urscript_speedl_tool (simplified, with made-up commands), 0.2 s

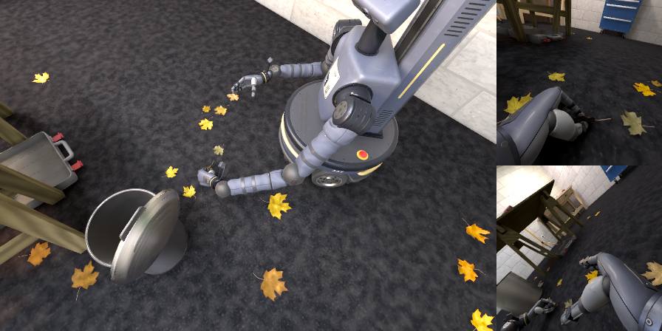R 4 884 926, -39 15 -91, -92 5 40, 96, tips 15 -12 123, 21 106 124, 4 106 125, -13 107 122, -28 104 102. L -169 1060 545, 5 71 71, 99 3 -10, 1, tips 15 -34 125, 17 -56 126, 6 -44 74, -10 -40 66, -21 -39 60. Camera 1079, 3 88 48, 100 -3 0

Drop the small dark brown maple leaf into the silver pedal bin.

right: speedl(in_tool([0.000, 0.000, 0.000, 0.00, 0.00, 0.00]), a=5)
right: rq_move(0)
right: set_thumb([0.000, 0.000, 0.000])
right: set_index([0.000, 0.000, 0.000])
right: set_middle([0.000, 0.000, 0.000])
right: set_ring([0.000, 0.000, 0.000])
right: set_little([0.000, 0.000, 0.000])
left: speedl(in_tool([0.007, -0.001, -0.004, 0.00, 0.00, 0.00]), a=5)
left: rq_move(255)
left: set_thumb([0.000, 0.000, 0.000])
left: set_index([-0.004, -0.005, 0.004])
left: set_middle([0.000, 0.000, -0.005])
left: set_ring([0.000, 0.000, -0.005])
left: set_little([0.000, 0.000, -0.005])
